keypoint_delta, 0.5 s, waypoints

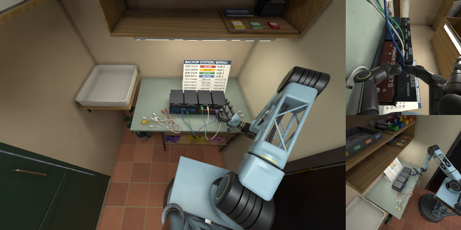R 352 791 551, -80 -2 60, 2 -100 0, 3, tips 0 -16 158, 30 126 155, 0 10 159, -30 126 156. Base. Camera 896, 0 83 55, 100 0 0

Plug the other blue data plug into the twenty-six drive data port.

R502497515500497500499506500t500518488m500473482r500500500 B500500500
